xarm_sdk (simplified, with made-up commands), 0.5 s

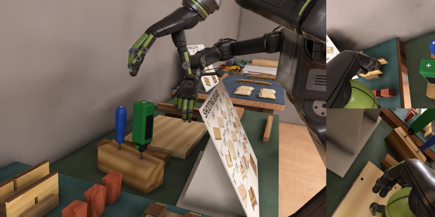R 403 -12 102, 1 6 -100, 12 99 6, 15, tips 15 32 125, 24 62 125, 7 62 125, -10 41 66, -21 39 60. L 440 395 321, 1 0 -100, -98 -20 -1, 96, tips 15 12 123, 21 -106 124, 4 -106 125, -13 -107 122, -28 -104 102. Base. Camera 327 1016 408, 16 -95 -26, -98 -18 7
right.set_servo_cartesian([403.3, -11.5, 102.5, 176.3, 0.1, 173.2])
right.set_gripper_position(134)
right.move_thumb(15.0, 31.7, 124.7)
right.move_index(23.7, 61.5, 125.3)
right.move_middle(6.7, 62.1, 125.4)
right.move_ring(-10.0, 40.7, 66.1)
right.move_little(-21.2, 39.2, 59.6)
left.set_servo_cartesian([440.4, 395.2, 320.9, -179.7, -0.2, -78.3])
left.set_gripper_position(850)
left.move_thumb(15.1, 12.0, 123.1)
left.move_index(21.1, -105.7, 124.2)
left.move_middle(4.0, -106.2, 125.3)
left.move_ring(-12.5, -106.9, 121.5)
left.move_little(-28.1, -104.4, 102.2)
base.move(0.0, 0.0, 0.0)

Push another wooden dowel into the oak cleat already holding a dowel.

right.set_servo_cartesian([296.7, -46.4, 90.1, 174.3, 0.4, 199.2])
right.move_thumb(15.3, 31.3, 124.7)
right.move_middle(6.7, 62.9, 125.5)
right.move_little(-20.9, 39.3, 59.7)
left.set_servo_cartesian([440.4, 395.4, 320.7, -179.7, -0.2, -78.3])
base.move(0.0, -0.2, 0.0)
